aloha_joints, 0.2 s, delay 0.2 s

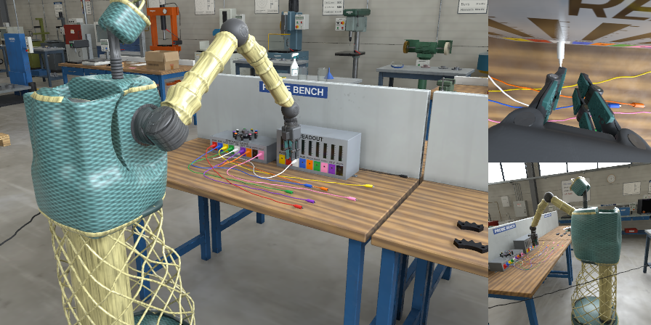R joints 130 -4 -9 94 15 -34 -3, 820 -266 103, 6 -2 -100, -19 -98 0, 24. Torso joints 700. Base. Camera -948 -1403 774, 73 60 -32, 63 -78 -2
[2.267, -0.070, -0.149, 1.636, 0.261, -0.590, -0.059, 0.21, 0.700, 0.000, 0.000, 0.000]

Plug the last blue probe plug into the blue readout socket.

[2.300, -0.104, -0.223, 1.697, 0.362, -0.587, 0.136, 0.21, 0.700, 0.000, 0.000, 0.000]
